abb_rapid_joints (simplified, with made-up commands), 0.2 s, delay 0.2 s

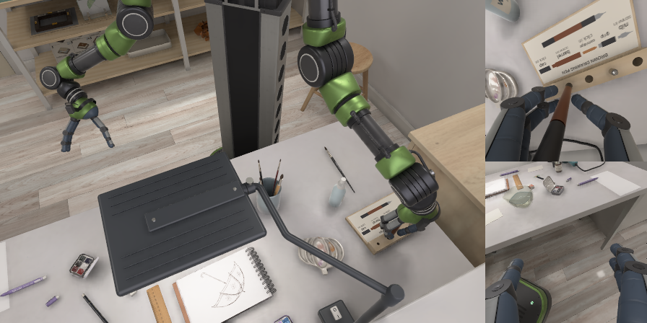R joints 58 1 65 43 -110 -14, 380 -369 94, 66 35 -67, 45 -89 -3, 126, tips 0 -75 146, 12 74 147, -12 74 147. L joints 54 9 67 -31 -61 -111, 317 597 75, 5 -12 -99, -35 93 -13, 16, tips 0 17 145, 12 -20 146, -12 -13 145. Torso joints 797. Base. Camera 829 384 922, -55 -25 -80, -38 93 -3
T_ROB_R: MoveAbsJ [57.7,1.1,65.0,42.6,-110.2,-13.6], v10, fine, tool0;
T_ROB_R: g_MoveTo 126.1;
T_ROB_R: Set_thumb [0.0,-74.8,145.6];
T_ROB_R: Set_index [11.5,73.6,146.7];
T_ROB_R: Set_middle [-11.5,73.6,146.7];
T_ROB_L: MoveAbsJ [53.6,9.2,67.0,-30.7,-61.1,-111.0], v10, fine, tool0;
T_ROB_L: g_MoveTo 16.4;
T_ROB_L: Set_thumb [0.0,16.7,144.8];
T_ROB_L: Set_index [11.5,-20.4,146.4];
T_ROB_L: Set_middle [-11.5,-13.3,145.3];
Set_torso [796.6];
Set_base [0.0,0.0,0.0];

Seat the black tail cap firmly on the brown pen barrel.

T_ROB_R: MoveAbsJ [57.7,1.2,64.9,42.6,-110.1,-13.7], v10, fine, tool0;
T_ROB_L: MoveAbsJ [53.6,15.9,57.9,-29.6,-88.0,-62.0], v200, fine, tool0;
T_ROB_L: g_MoveTo 16.6;
T_ROB_L: Set_thumb [0.0,17.6,144.9];
T_ROB_L: Set_index [11.5,-16.9,146.4];
T_ROB_L: Set_middle [-11.5,-15.8,146.0];
Set_base [0.1,0.0,0.0];
